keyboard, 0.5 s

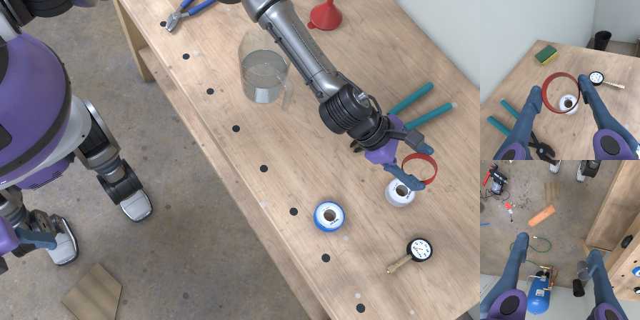R -353 731 130, 0 100 0, 85 0 53, 100. L 346 823 323, 77 56 -29, -35 0 -94, 61. Camera 984, 0 93 38, 100 0 0

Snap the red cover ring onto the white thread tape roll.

R> f40 L> f41 x2
